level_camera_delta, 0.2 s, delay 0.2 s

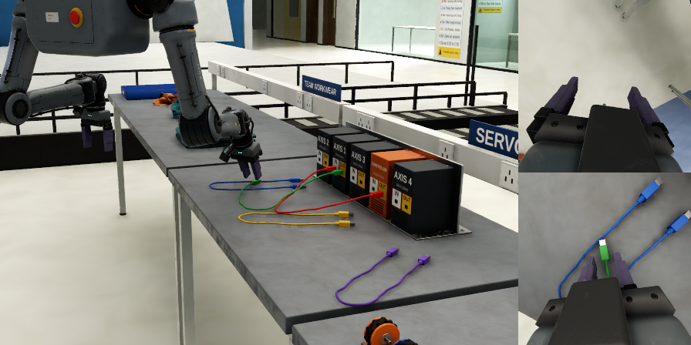R -24 547 2029, 23 91 36, 84 0 -54, 34. L -546 465 2098, 0 100 0, 82 0 -57, 94. Base. Camera 587, 0 26 97, 100 0 0

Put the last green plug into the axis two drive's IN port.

R502506503500500500491 L500500500 B500500500
